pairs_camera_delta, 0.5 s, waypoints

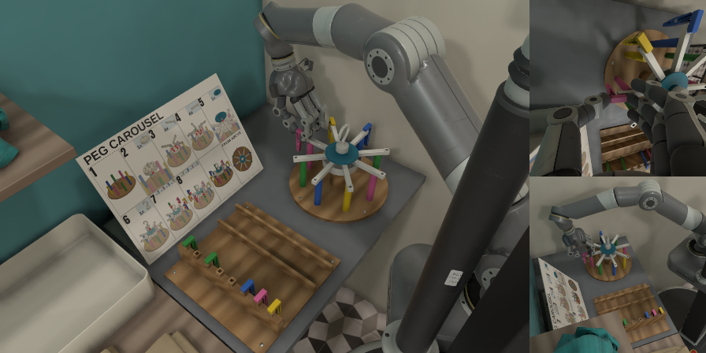R 95 -132 1132, 26 80 54, 71 22 -67, 28, tips 0 -25 175, 30 30 178, 0 26 181, -30 30 178. Base. Camera 847, -4 -70 -71

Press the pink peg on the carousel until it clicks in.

position x=+21 y=-5 z=-32 rotation rx=+2.7 ry=-2.6 rz=+1.8 grip=+14 thumb thumb_x=+0 thumb_y=-6 thumb_z=+0 index index_x=+0 index_y=+1 index_z=+0 middle middle_x=+0 middle_y=+7 middle_z=-3 ring ring_x=+0 ring_y=+1 ring_z=+0 | base forward=+0 left=+0 turn_left=+0.0
